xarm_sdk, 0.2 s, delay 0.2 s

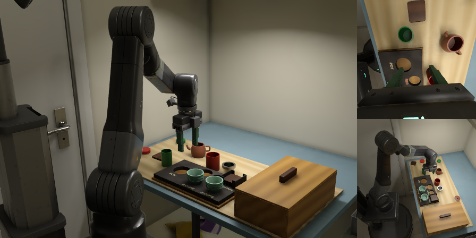R 470 214 107, 0 0 -100, 98 18 0, 68. Base. Camera -339 -805 641, 57 76 -32, 79 -61 -3
arm.set_servo_cartesian([470.0, 214.3, 107.1, -179.9, 0.1, 100.2])
arm.set_gripper_position(526)
base.move(0.0, 0.0, 0.0)

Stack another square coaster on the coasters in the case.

arm.set_servo_cartesian([461.9, 318.2, 102.2, -179.8, 0.2, 100.7])
base.move(0.1, 0.2, 0.0)
